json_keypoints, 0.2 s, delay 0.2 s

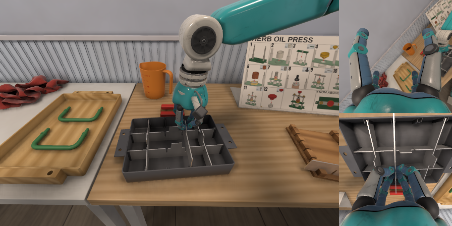R 404 -168 102, -1 4 -100, 88 48 1, 0, tips 0 -6 122, 6 0 122, 0 7 122, -7 0 122. L 419 135 588, 69 -67 -29, -65 -74 16, 126, tips 0 73 123, 73 0 123, 0 -73 123, -73 0 123. Base. Head -20 38. Camera 157 -30 364, 74 -27 -62, -34 -94 0
{"right": {"points": [405.4, -172.7, 222.3, 395.7, -172.4, 102.3, 413.3, -162.9, 102.6], "thumb": [0.0, -5.9, 121.9], "index": [6.3, 0.0, 122.1], "middle": [0.0, 6.6, 122.2], "ring": [-6.8, 0.0, 122.1]}, "left": {"points": [336.3, 215.0, 623.1, 371.0, 80.9, 599.7, 466.4, 189.1, 576.9], "thumb": [0.0, 72.7, 123.1], "index": [72.8, 0.0, 123.1], "middle": [0.0, -72.8, 123.1], "ring": [-72.8, 0.0, 123.1]}, "base": [0.0, 0.0, 0.000], "head": [-0.349, 0.665]}

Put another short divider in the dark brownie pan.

{"right": {"points": [411.7, -173.6, 198.7, 397.6, -172.8, 79.2, 415.2, -163.3, 78.8], "thumb": [-2.0, 21.1, 98.9], "index": [-31.7, 1.0, 82.1], "middle": [-3.0, -31.4, 82.2], "ring": [29.2, 0.5, 84.6]}, "left": {"points": [336.3, 215.1, 622.8, 371.0, 81.0, 599.4, 466.5, 189.3, 576.7]}, "base": [0.0, -0.1, 0.000], "head": [-0.348, 0.664]}
